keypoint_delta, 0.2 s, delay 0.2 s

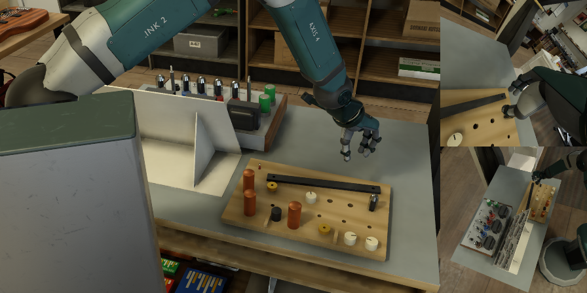R 302 616 810, 0 100 0, 89 0 45, 34, tips 15 22 124, 23 71 126, 7 72 125. Base. Camera 767, -2 59 81, 100 3 0

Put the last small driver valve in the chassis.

R541534444495501504508500497t500500500i501500500m500500500 B500500500
